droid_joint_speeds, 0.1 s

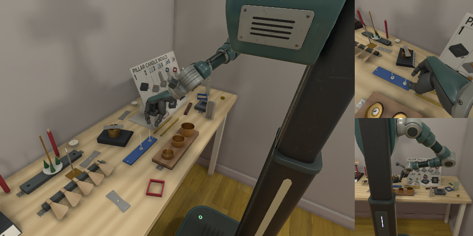R joints 24 51 -79 117 -5 -45 96, 369 -45 89, -1 38 -93, 100 5 1, 8, tips 15 30 125, 15 63 126, 7 43 74, -10 40 66, -21 39 59. Torso joints 784. Base. Camera 0 478 530, 38 -75 -55, -87 -48 5

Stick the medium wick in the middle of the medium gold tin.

[0.00, -0.01, 0.01, -0.02, 0.01, 0.01, 0.00, 0.91, 0.000, 0.000, 0.000, 0.000, 0.000, 0.000, 0.000, 0.000, 0.000, 0.000, 0.000, 0.000, 0.000, 0.000, 0.000, 0.000, 0.000, 0.000, 0.00]
